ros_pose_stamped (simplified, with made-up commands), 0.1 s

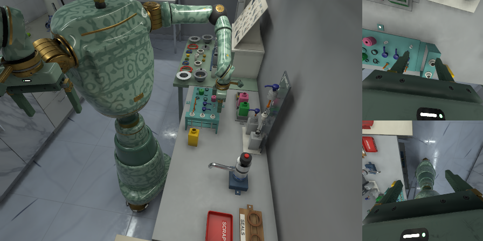R 279 -361 522, 0 0 -100, -72 -69 0, 110. L 426 291 155, 2 0 -100, 46 -89 0, 66. Base. Camera 782 -453 880, -44 53 -72, 78 63 -1
right_pose: {position: {x: 0.2785, y: -0.3610, z: 0.5219}, orientation: {x: -0.919, y: 0.393, z: 0.000, w: 0.002}}
right_gripper: {position: 0.1100}
left_pose: {position: {x: 0.4260, y: 0.2910, z: 0.1551}, orientation: {x: -0.972, y: -0.235, z: -0.008, w: 0.000}}
left_gripper: {position: 0.0665}
base: {forward: 0.0000, left: 0.0000, turn_left: 0.000}

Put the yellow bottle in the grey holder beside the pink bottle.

right_pose: {position: {x: 0.2786, y: -0.3610, z: 0.5220}, orientation: {x: -0.919, y: 0.393, z: 0.000, w: 0.003}}
left_pose: {position: {x: 0.4163, y: 0.2383, z: 0.1531}, orientation: {x: -0.973, y: -0.232, z: -0.009, w: 0.002}}
